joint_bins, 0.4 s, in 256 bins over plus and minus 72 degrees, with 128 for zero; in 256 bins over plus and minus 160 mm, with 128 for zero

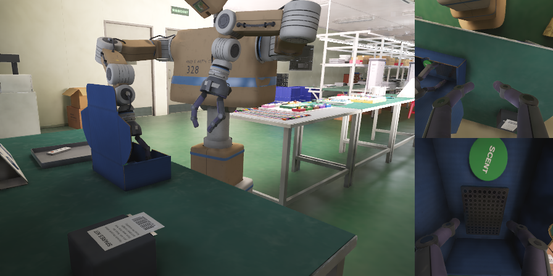R joints 89 9 -114 80 -52 3 -3, 428 -73 842, 6 22 -97, -97 26 0, 87, tips 0 -54 146, 0 50 147. L joints 98 32 -86 131 -84 -6 99, 350 157 993, 24 -18 -95, 3 98 -18, 34, tips 0 25 146, 0 -25 147. Torso joints 530. Base. Camera 1079 651 1159, -81 -53 -23, -55 83 1

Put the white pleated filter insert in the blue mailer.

143 143 133 158 120 128 141 213 128 127 128 128 131 128 128 128 128 128 128 128 128 69 128 128 128 128 128 128 129 128 128 128
